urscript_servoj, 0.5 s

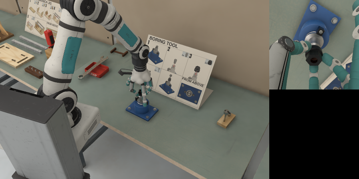R joints 24 22 123 0 35 16, 456 -176 952, 0 0 -100, 76 -65 0, 27, tips 0 -22 146, 94 -31 143, 13 17 146, -13 17 146, -89 -29 145. Torso joints 731. Base. Camera -519 -583 1864, 70 32 -64, 38 -92 -5
servoj([0.4198, 0.3780, 2.1455, 0.0025, 0.6187, 0.2797])
rq_move(212)
set_thumb([0.000, -0.022, 0.146])
set_index([0.094, -0.031, 0.143])
set_middle([0.013, 0.017, 0.146])
set_ring([-0.013, 0.017, 0.146])
set_little([-0.089, -0.029, 0.145])
set_torso([0.731])
set_base([0.000, 0.000, 0.0000])

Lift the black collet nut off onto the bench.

servoj([0.4213, 0.3747, 2.1462, 0.0071, 0.6193, -0.7667])
rq_move(236)
set_thumb([0.000, -0.013, 0.142])
set_index([0.089, -0.029, 0.145])
set_middle([0.008, 0.011, 0.143])
set_ring([-0.007, 0.011, 0.142])
set_base([0.000, 0.000, 0.0001])
